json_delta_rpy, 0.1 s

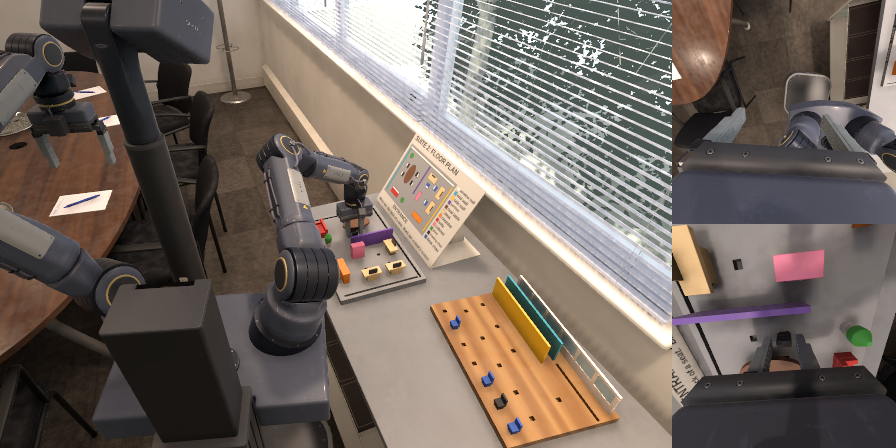R 536 -356 49, 0 0 -100, -24 97 0, 34. L 278 271 513, 0 0 -100, 0 -100 0, 110. Base. Camera -568 -225 958, 79 -5 -62, -8 -100 -2

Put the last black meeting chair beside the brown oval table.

{"right": {"position": {"x": -6.8, "y": -2.8, "z": 17.5}, "rotation": {"roll": 0.0, "pitch": 0.0, "yaw": 0.2}}}
